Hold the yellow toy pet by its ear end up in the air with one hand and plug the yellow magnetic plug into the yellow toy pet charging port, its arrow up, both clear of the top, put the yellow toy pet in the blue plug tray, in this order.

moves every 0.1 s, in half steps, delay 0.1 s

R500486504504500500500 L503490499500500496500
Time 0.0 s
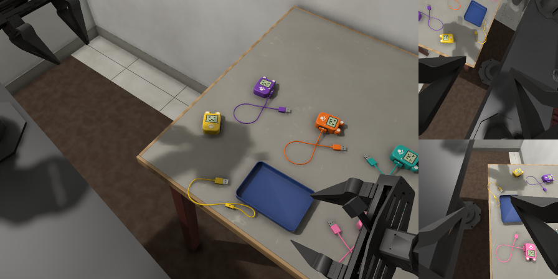C556 R528613289442568544542479588066 L438601361549579463445496417066

R497492510498498499500 L520502509503508499500
R493504521489494499500 L546520524506522506500
R489516533480490496500 L575536537510536510500
R485522540476486494500 L595540548512544511500
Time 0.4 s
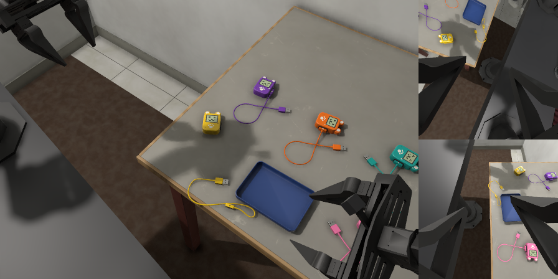C556 R528615290441570540541483589066 L441604363545581461440495420066

R486524542475484491500 L603544550512546507500
R486524545475486491500 L606546548512548502500
R486524545475486488500 L605548545512550500500
R485526547476488486500 L606550543511550497500
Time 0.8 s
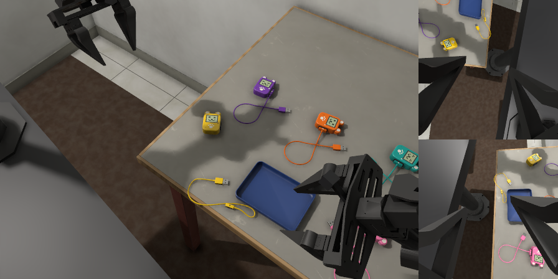C556 R526620295441577526535495594066 L453612370531585457424495435066

R484526546476488482500 L605552542513552493500
R483526548477490480500 L602554543512550491500
R483528548478492478500 L599556539511550488500
R484528549479492477500 L597558536511550488500
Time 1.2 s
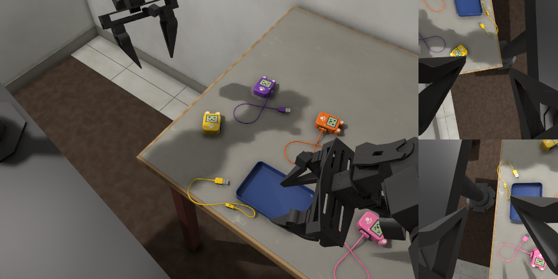C556 R523628302448585508529510595066 L470624379518588455408499461066

R484528549481494476500 L596560533511550485500
R483526550482496474500 L594562532511548483500
R484526553483498472500 L591568530511548483500
R483526555486498472500 L588572526511548483500
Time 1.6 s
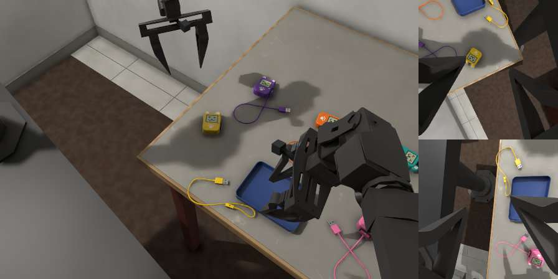C556 R521635308459591494529519594066 L484636385511589456401506487066

R484524553488500473500 L581580520510550483500
R486522550492500473500 L573588513509550484500
R490512538496500479500 L559586505507540488500
R494500527 L542576498504526493500
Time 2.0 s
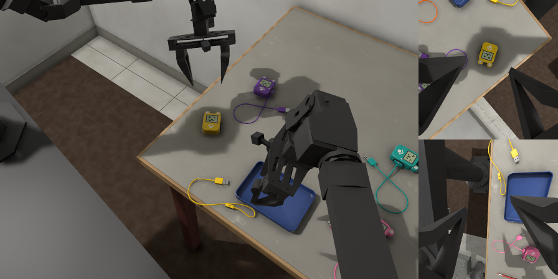C556 R519641315473595486532523592066 L495652389506590457402512513066

L528550495
hold
R499482511505502498500 L516496495
hold
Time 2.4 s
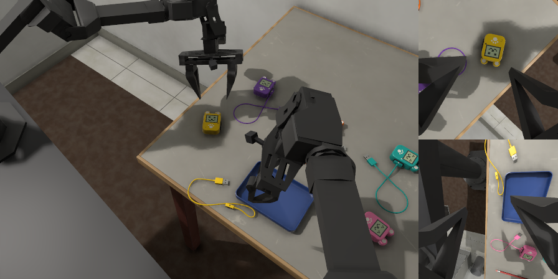C556 R519643317476596484532523592066 L498663388502590457403512521066

hold
L513496493501502498500
L510522490500498504500
L509542484499496506500
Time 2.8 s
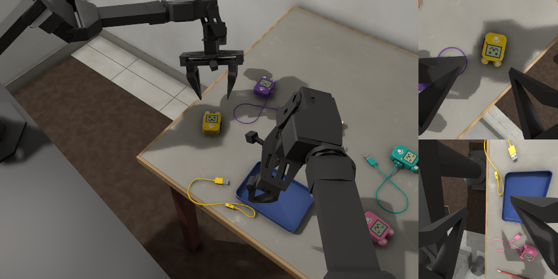C556 R519643317476596484533523591066 L498664389502590457403512521066

L509548484499496506500
L511540485
L508530486498500499500
L507516488499502497500
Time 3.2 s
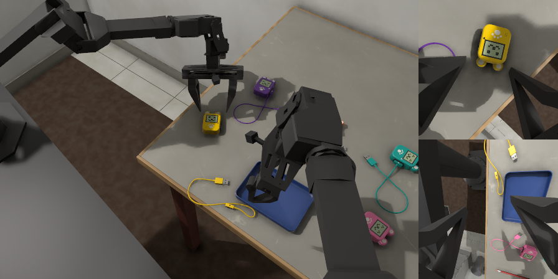C556 R519643317476596484533523591066 L497674387497590456402506519066

L506504490
hold
L508490490500502496460
L508488490500502496460
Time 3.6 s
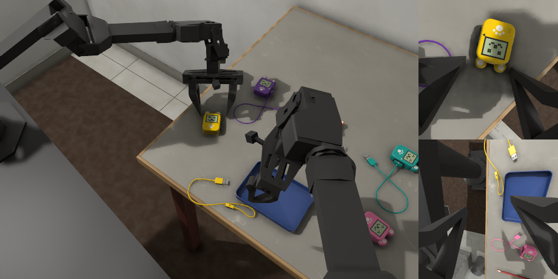C556 R519643317476596484533523591066 L497677386497590456402506519066

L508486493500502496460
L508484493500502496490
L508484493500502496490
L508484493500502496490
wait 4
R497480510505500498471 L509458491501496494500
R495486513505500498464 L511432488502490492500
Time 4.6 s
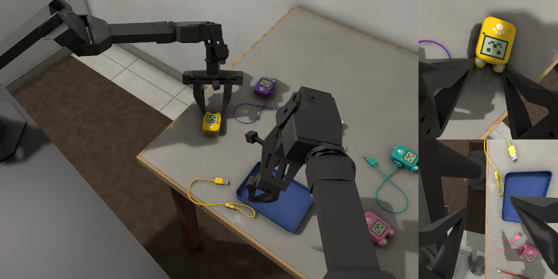C556 R519643317476596484533523591066 L497677386497589455402506518042

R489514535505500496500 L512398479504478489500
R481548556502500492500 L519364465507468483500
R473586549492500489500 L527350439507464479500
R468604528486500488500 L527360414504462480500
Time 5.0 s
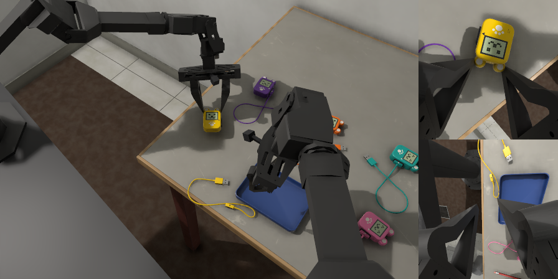C556 R518649321479596483534523591030 L497669384504590457400507506043

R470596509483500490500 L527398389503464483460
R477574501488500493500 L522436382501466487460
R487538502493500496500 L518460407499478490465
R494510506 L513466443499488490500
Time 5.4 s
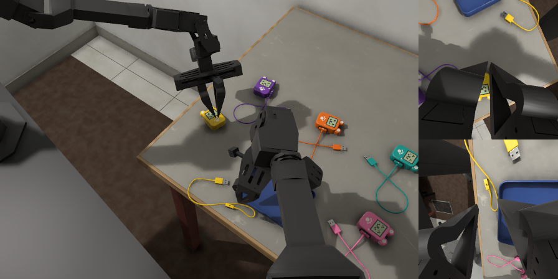C556 R514666321484595472535532588030 L499659368516590460402511485000

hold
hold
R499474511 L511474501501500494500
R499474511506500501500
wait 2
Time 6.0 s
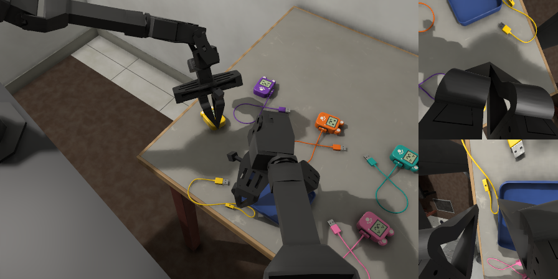C556 R514668321484594471535533587030 L499660363517590460402511483000

hold
L510472506499498493540
L503470531497488494540
L495468563493476496540
L485468597492464498535
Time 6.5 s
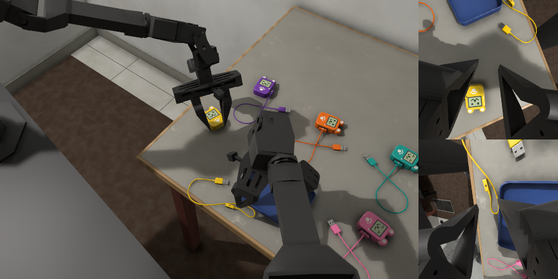C556 R514668321484594471535533587030 L499661364517590460402511482040

L481462620490456497500
L482462623490456497500
L483470612490458497500
L486482591492464498500
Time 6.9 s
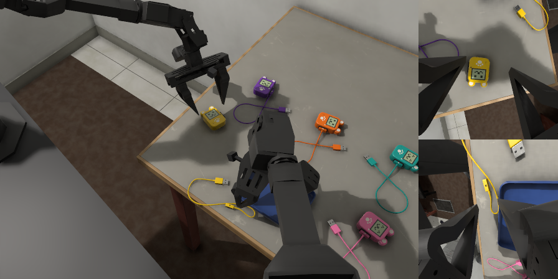C556 R514668321484594471535533587030 L495661380523588459408506461066

L489492569494472499500
L496490544
L501488523497490498500
hold
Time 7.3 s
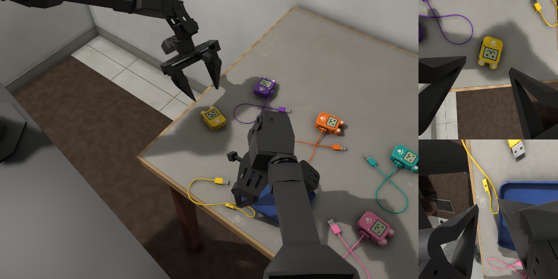C556 R514668321484594471535533587030 L492662391528587459414504449066

hold
L508516490500504496500
L512542479502508497500
L516556475503512495500
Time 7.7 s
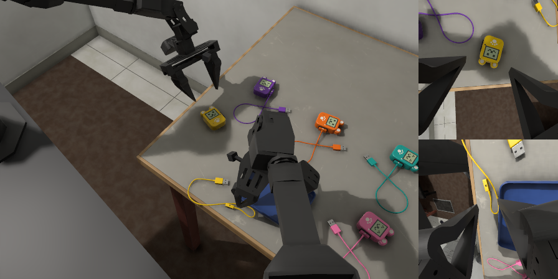C556 R514668321484594471535533587030 L492664391528587459414503449066

L520552472503510495500
L520536477502508492500
L519522486
L517508494
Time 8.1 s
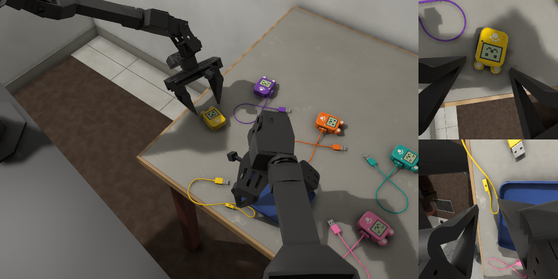C556 R514668321484594471535533587030 L493674387526587458412504453066

hold
hold
L512486495500502496460
L512486495500502496460
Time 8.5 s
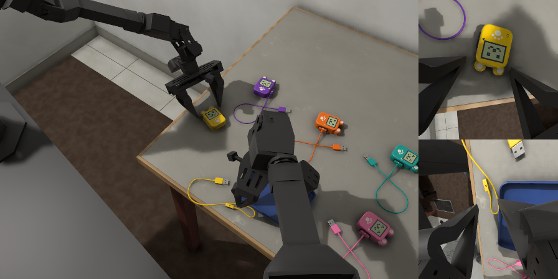C556 R514668321484594471535533587030 L494676387527587458412505453066

L512484495502502497460
L514484496502502497460
L514484496502502497490
L514484496502502497490
L512484495500500496490
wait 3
